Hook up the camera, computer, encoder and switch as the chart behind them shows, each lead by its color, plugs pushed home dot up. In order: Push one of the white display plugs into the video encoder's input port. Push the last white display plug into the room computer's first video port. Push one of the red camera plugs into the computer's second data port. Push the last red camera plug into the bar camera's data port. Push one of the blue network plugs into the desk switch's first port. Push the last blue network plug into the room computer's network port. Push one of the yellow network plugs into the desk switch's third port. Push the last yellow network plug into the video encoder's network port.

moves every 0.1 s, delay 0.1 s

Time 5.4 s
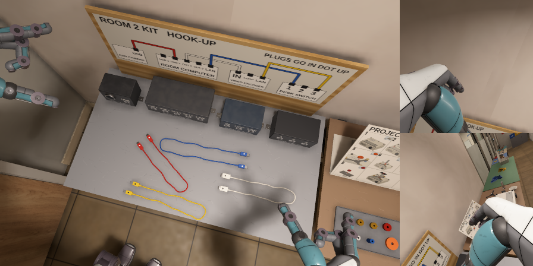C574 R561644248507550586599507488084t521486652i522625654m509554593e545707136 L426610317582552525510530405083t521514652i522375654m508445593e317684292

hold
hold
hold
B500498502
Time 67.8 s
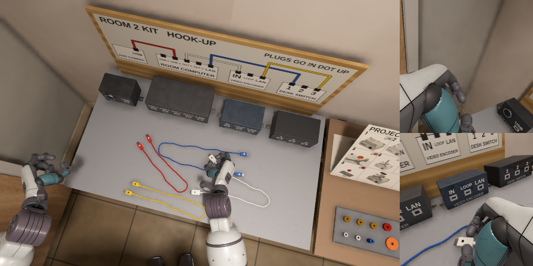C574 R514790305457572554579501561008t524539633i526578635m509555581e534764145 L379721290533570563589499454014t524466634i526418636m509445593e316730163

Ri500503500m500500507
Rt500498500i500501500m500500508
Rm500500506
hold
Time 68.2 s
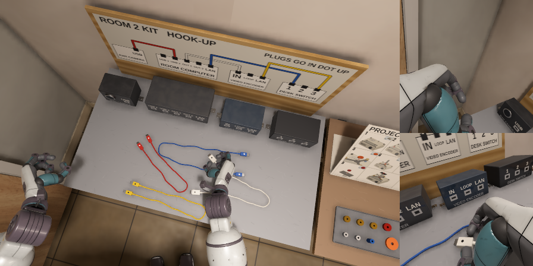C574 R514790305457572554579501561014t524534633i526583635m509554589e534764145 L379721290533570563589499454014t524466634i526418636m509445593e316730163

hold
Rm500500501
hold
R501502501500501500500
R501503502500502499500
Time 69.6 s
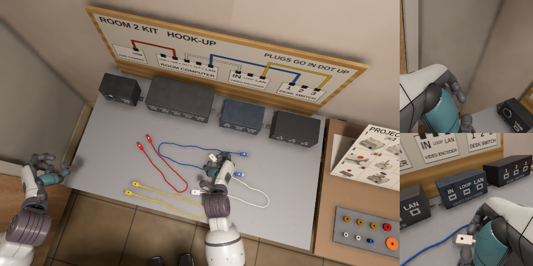C574 R514791305459573555580501559013t525534633i526581635m508554593e532765145 L379721290533570563589499454014t524466634i526418636m509445593e316730163

R500503501i500495500
Ri500501500
hold
Rt499503500
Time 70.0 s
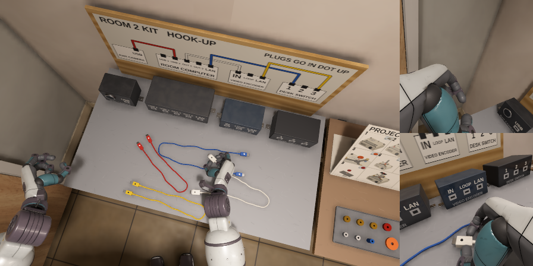C574 R514791305459573555580501559010t525537633i526579635m508554593e532765145 L379721290533570563589499454014t524466634i526418636m509445593e316730163

Rt499503500
Rt499504500
hold
Rt499504500
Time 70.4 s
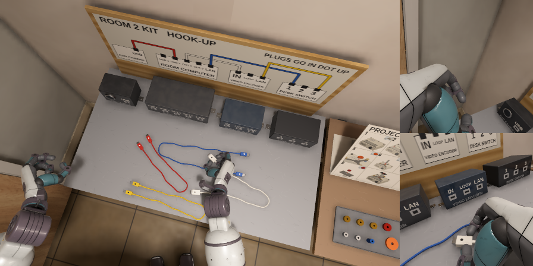C574 R514791305459573555581501559008t526539634i526580635m508554593e532765145 L379721290533570563589499454014t524466634i526418636m509445593e316730163

hold
hold
Rt498499499i500499500
Rt500509495i502490496m500500498
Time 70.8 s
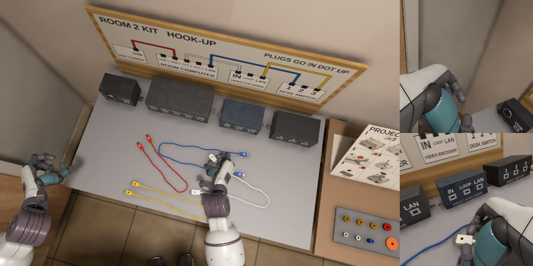C574 R514791305459573555581501559007t526540634i526581635m508554593e532765145 L379721290533570563589499454014t524466634i526418636m509445593e316730163

Rt501518490i504482491m501500496
Rt501523488i504478488
Rm500500496
Rm500500496
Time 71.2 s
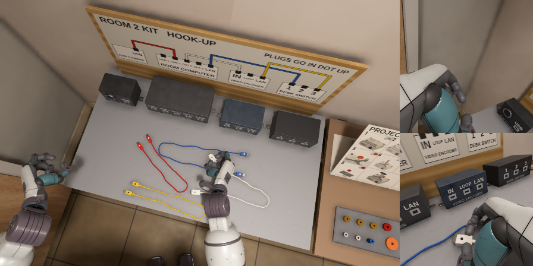C574 R514791305459573555580501559004t526541633i534576634m509555589e532765145 L379721290533570563589499454014t524466634i526418636m509445593e316730163

Rt502524487i497481489m500500496
Rm500500496
Ri498480489m500500496
hold
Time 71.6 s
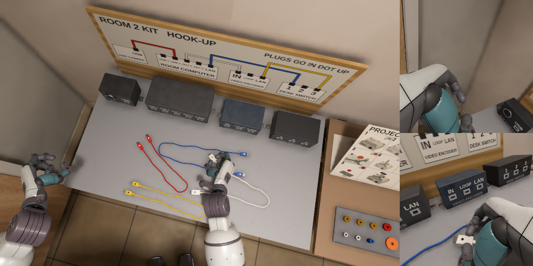C574 R514791305459573555581501559005t525541633i527577635m509555584e532765145 L379721290533570563589499454014t524466634i526418636m509445593e316730163

Rt502525486i504478488m500500496
hold
hold
Ri501478487m500501498
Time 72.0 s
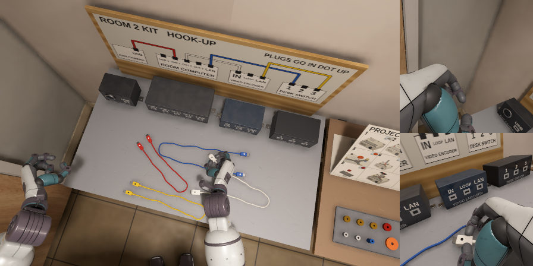C574 R514791305459573555581501559004t525541633i531576635m509555580e532765145 L379721290533570563589499454014t524466634i526418636m509445593e316730163

hold
hold
hold
hold
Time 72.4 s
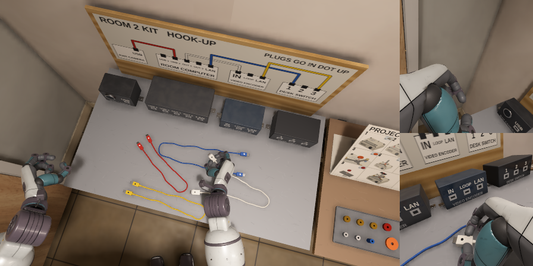C574 R514791305459573555581501559005t525541633i530577635m509556578e532765145 L379721290533570563589499454014t524466634i526418636m509445593e316730163

hold
R501497500
R501490500e506499501
R502484502500502500500e510498505
R502482504500505500500e509499510
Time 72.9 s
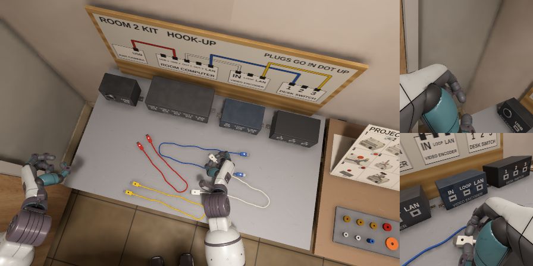C574 R514788305459573555581501559004t524542633i529577635m509556578e534764146 L379721290533570563589499454014t524466634i526418636m509445593e316730163

R503486506499510500500e493503514
R504493509497514500500e482505518
R504496512497517501500e481505524
R505498513497519500500e485503528
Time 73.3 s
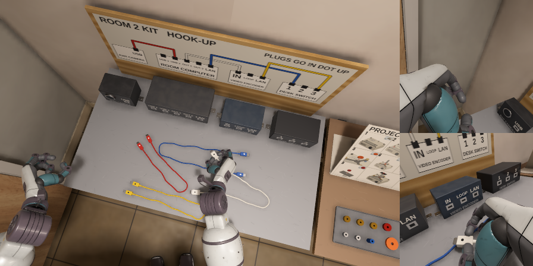C574 R516783309468574559589503545004t523542633i529577635m509556578e530766153 L379721290533570564589499454014t524466634i526418636m509445593e316730164

R506501512496519500500e487502530
R505497513496519500500e489500533
R505498512496519501500e491499535
R505499512497519501500e493498536
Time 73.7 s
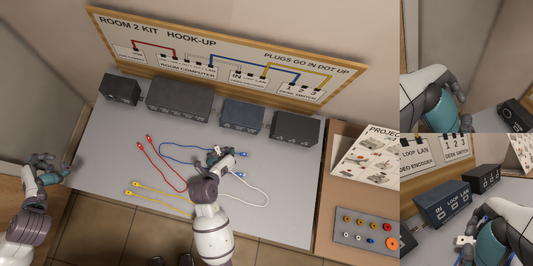C574 R519783314484577562598505519004t523542633i529577635m509556578e525766166 L379721290533570564589499454014t524466634i526418636m509445593e316730163

R506499513497519501500e495497538
R506499514496519501500e495495540
R506499514496519502500e496493541
R506499513497519502500e496491540
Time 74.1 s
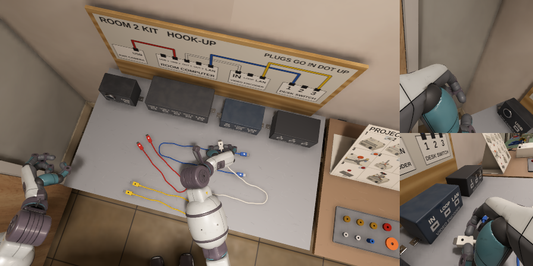C574 R521783318497579561600507495004t523542633i529577635m509556578e523765177 L379721290533570563589499454014t524466634i526418636m509445593e316730163

R506499513497519502500e495490539
R506499514497518502500e488490538
R506501516497515501500e484491534
R506504517497511501500
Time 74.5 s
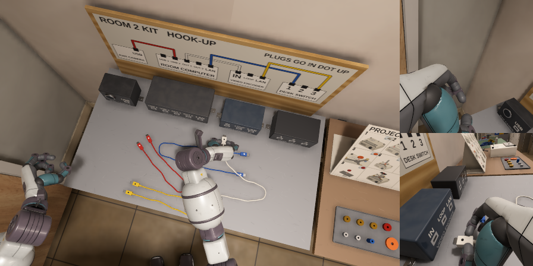C574 R525782325512582556593510466004t523542633i529577635m509556578e519760197 L379721290533570564589499454014t524466634i526418636m509445593e316730163

R505505516498506501500
R504504513
R502503507500501500500
hold
